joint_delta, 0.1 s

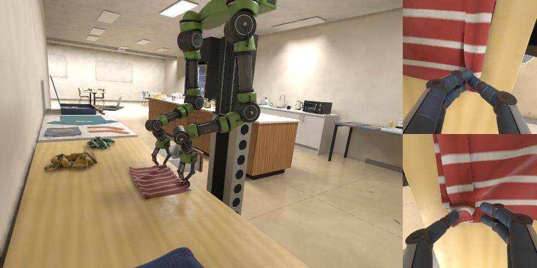R joints -15 -16 90 9 -108 15, 271 -157 845, 8 0 -100, 100 -1 8, 34, tips 0 -26 145, 12 25 146, -12 25 147. L joints -23 -18 92 12 -104 22, 259 128 848, 13 0 -99, -99 1 -13, 0, tips 0 5 145, 12 -3 146, -12 -6 148. Torso joints 835. Base. Camera 784 1032 1309, -54 -81 -21, -84 54 7

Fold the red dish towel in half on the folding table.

R490493517501500512513t500493500i500507500m500507500 L490472540493518510500t500471482i500520488m500526485 B500500500
